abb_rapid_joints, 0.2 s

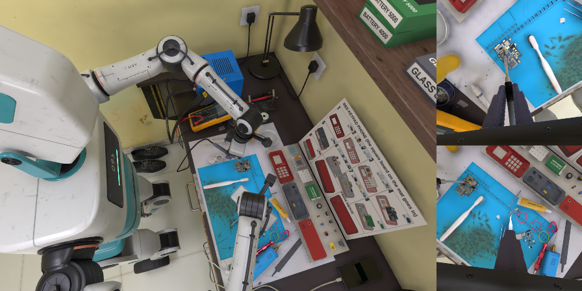R joints 92 44 -92 106 83 -76 32, 503 -152 120, 22 13 -97, 51 -86 0, 0. L joints 100 12 -113 74 111 -82 27, 487 79 76, -15 8 -99, -49 -87 0, 15. Torso joints 304. Base. Camera 333 -268 898, 13 43 -89, 97 -26 2
T_ROB_R: MoveAbsJ [92.1,43.7,-92.1,105.9,83.0,-76.3,32.5], vmax, fine, tool0;
T_ROB_R: g_MoveTo 0.0;
T_ROB_L: MoveAbsJ [100.0,12.4,-113.1,73.8,110.6,-81.9,26.6], vmax, fine, tool0;
T_ROB_L: g_MoveTo 15.1;
Set_torso [304.4];
Set_base [0.0,0.0,0.0];

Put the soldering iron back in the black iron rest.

T_ROB_R: MoveAbsJ [91.9,43.7,-92.2,105.9,82.9,-76.2,32.5], vmax, fine, tool0;
T_ROB_R: g_MoveTo 0.5;
T_ROB_L: MoveAbsJ [100.7,11.9,-113.7,73.2,111.9,-82.4,26.1], vmax, fine, tool0;
T_ROB_L: g_MoveTo 0.4;
Set_torso [305.6];
Set_base [0.2,0.0,0.0];
